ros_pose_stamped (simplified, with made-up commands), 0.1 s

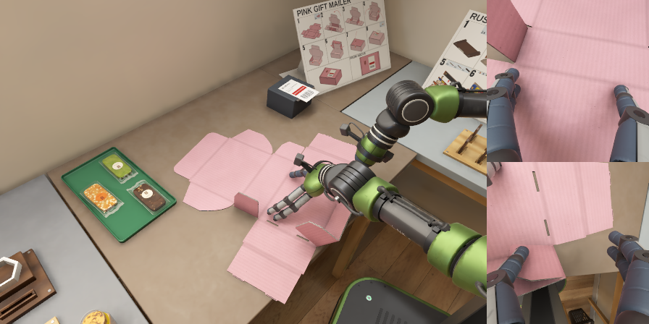R 366 -116 72, 25 -36 -90, -8 -93 35, 112, tips 0 -65 145, 12 64 147, -12 64 147. L 489 28 19, 64 13 -76, 14 -99 -5, 126, tips 0 76 145, 12 -74 147, -12 -75 146. Base. Camera 302 547 692, 36 -59 -72, -85 -53 1
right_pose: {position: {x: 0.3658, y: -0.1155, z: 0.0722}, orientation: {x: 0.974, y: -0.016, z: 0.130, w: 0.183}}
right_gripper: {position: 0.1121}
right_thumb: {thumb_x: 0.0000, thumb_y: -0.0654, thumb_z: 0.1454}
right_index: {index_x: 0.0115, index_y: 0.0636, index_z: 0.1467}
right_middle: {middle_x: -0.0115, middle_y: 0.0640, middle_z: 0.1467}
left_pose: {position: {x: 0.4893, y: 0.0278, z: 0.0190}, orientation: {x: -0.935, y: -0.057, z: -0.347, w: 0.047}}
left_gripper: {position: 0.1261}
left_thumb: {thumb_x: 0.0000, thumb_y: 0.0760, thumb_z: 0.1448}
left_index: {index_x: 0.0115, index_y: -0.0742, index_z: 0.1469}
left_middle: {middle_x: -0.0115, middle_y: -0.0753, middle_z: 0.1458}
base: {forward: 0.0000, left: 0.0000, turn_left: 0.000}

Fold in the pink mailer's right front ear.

right_pose: {position: {x: 0.3576, y: -0.1094, z: 0.0662}, orientation: {x: 0.975, y: -0.015, z: 0.129, w: 0.181}}
right_gripper: {position: 0.1129}
right_thumb: {thumb_x: 0.0000, thumb_y: -0.0664, thumb_z: 0.1451}
right_index: {index_x: 0.0115, index_y: 0.0637, index_z: 0.1466}
right_middle: {middle_x: -0.0115, middle_y: 0.0644, middle_z: 0.1467}
left_pose: {position: {x: 0.4875, y: 0.0287, z: 0.0084}, orientation: {x: -0.937, y: -0.055, z: -0.340, w: 0.050}}
left_gripper: {position: 0.1183}
left_thumb: {thumb_x: 0.0000, thumb_y: 0.0740, thumb_z: 0.1468}
left_index: {index_x: 0.0115, index_y: -0.0741, index_z: 0.1470}
left_middle: {middle_x: -0.0115, middle_y: -0.0624, middle_z: 0.1507}
